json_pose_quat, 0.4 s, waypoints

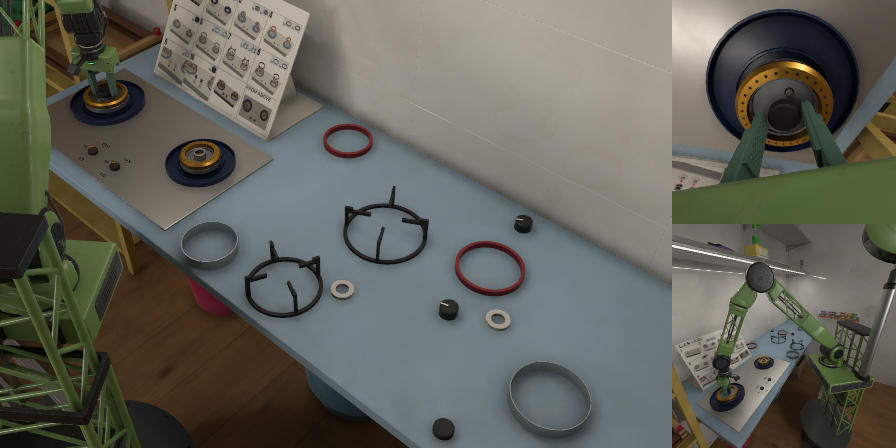R 801 103 913, 6 0 -100, 13 99 0, 44. Base. Camera -854 -670 2077, 71 6 -70, 8 -100 0
{"arm": {"position": [0.801, 0.103, 0.913], "rotation": [0.031, 0.065, 0.997, 0.000], "gripper": 0.044}, "base": [0.000, 0.000, 0.000]}

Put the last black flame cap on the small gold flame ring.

{"arm": {"position": [0.794, 0.094, 0.944]}}
